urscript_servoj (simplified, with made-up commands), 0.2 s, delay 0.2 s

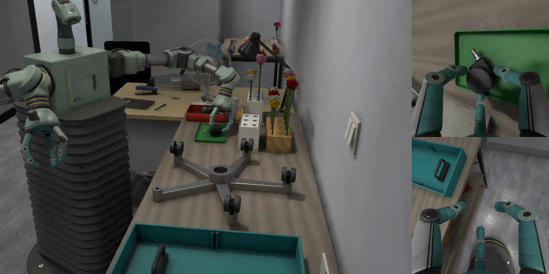R joints 111 77 -93 126 -147 112 -5, 463 -439 230, 51 -26 -82, -85 -32 -42, 60, tips 0 -38 147, 33 19 147, -33 19 146. L joints 82 75 -93 83 143 -92 -1, 438 449 43, -1 -44 -90, -86 46 -22, 54, tips 0 36 146, 30 -17 146, -30 -17 146. Torso joints 303. Base. Camera 1391 -1060 742, -51 77 -39, 83 56 1
right: servoj([1.9298, 1.3477, -1.6214, 2.2009, -2.5639, 1.9627, -0.0937])
right: rq_move(147)
right: set_thumb([0.000, -0.038, 0.147])
right: set_index([0.033, 0.019, 0.147])
right: set_middle([-0.033, 0.019, 0.146])
left: servoj([1.4398, 1.3104, -1.6312, 1.4501, 2.5008, -1.6006, -0.0245])
left: rq_move(158)
left: set_thumb([0.000, 0.036, 0.146])
left: set_index([0.030, -0.017, 0.146])
left: set_middle([-0.030, -0.017, 0.146])
set_torso([0.303])
set_base([0.000, 0.000, 0.0000])

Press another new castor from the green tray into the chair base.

right: set_thumb([0.000, -0.038, 0.146])
right: set_index([0.034, 0.019, 0.147])
right: set_middle([-0.033, 0.019, 0.147])
left: servoj([1.4308, 1.3085, -1.6312, 1.4531, 2.4931, -1.5856, -0.0310])
left: rq_move(164)
left: set_thumb([0.000, 0.033, 0.147])
left: set_index([0.028, -0.017, 0.147])
left: set_middle([-0.028, -0.017, 0.147])
set_base([0.000, 0.000, 0.0002])
